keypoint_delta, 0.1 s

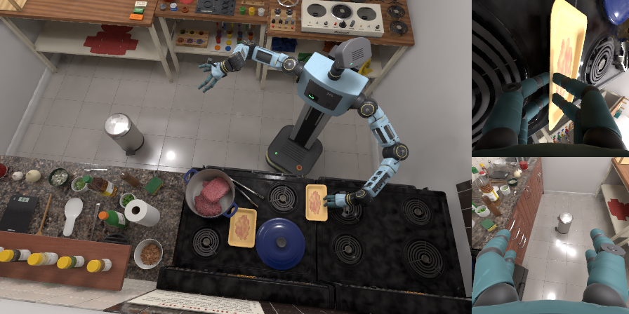R -182 1099 879, -83 56 -2, -3 0 100, 112, tips 19 -66 131, 19 66 131, -19 66 131, -19 -66 131. L 507 1447 288, -58 81 6, -81 -59 8, 0, tips 18 9 129, 19 -6 129, -19 -6 129, -19 8 130. Base. Camera 1490, -1 93 37, 100 1 0

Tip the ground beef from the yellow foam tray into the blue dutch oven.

R499502503497502506506503507t500500500i500500500m500500500r500500500 L491509501516513498517510498t500491496i500512493m500513493r500485492
